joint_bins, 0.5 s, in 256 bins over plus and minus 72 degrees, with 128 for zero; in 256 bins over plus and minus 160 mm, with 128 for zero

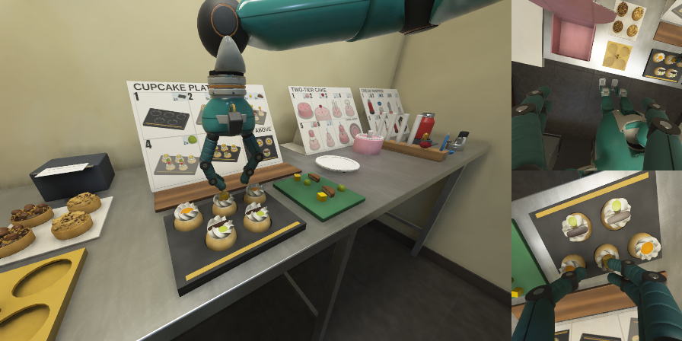R joints 85 67 -76 111 89 -80 -6, 440 -214 82, 0 0 -100, 37 93 0, 30, tips 0 -24 145, 12 23 146, -12 23 146. L joints 118 73 -60 101 -58 115 -25, 383 216 412, -1 -1 -100, 0 -100 1, 126, tips 0 75 145, 12 -74 147, -12 -74 147. Torso joints 469. Base. Head -39 24. Camera 179 -58 233, 71 -58 -41, -63 -77 0

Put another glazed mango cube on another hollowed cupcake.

117 162 128 147 130 138 47 63 128 128 128 128 128 128 128 128 128 127 128 128 128 128 128 128 255 128 128 128 128 128 128 128 128 128 129 128 128 128 128 128
